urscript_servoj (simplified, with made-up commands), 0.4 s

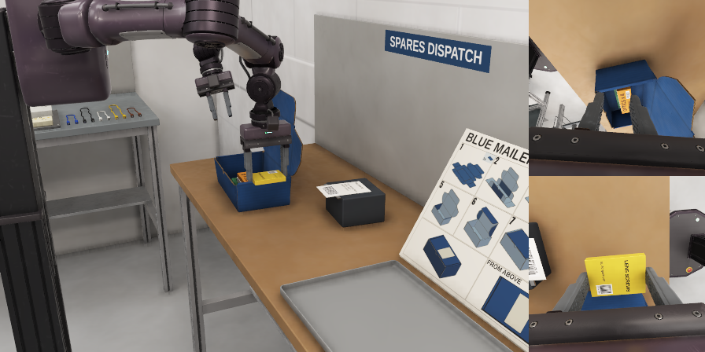R joints 94 40 -112 101 -70 0 59, 468 -180 985, 0 0 -100, -100 -1 0, 74. L joints 68 74 -77 106 -65 13 17, 456 257 1030, 8 -47 -88, 96 -20 20, 34. Torso joints 855. Base. Camera 123 -1433 1447, 25 91 -34, 96 -27 -3
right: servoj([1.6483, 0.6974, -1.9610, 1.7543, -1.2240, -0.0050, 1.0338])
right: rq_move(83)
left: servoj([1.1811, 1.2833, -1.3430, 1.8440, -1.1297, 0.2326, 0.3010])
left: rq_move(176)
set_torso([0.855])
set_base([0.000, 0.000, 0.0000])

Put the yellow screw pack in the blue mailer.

right: servoj([1.6365, 0.6477, -1.9464, 1.7358, -1.2303, -0.0049, 1.0670])
right: rq_move(104)
left: servoj([1.1822, 1.2752, -1.3334, 1.7734, -1.1197, 0.3087, 0.2351])
set_base([0.000, 0.000, -0.0005])
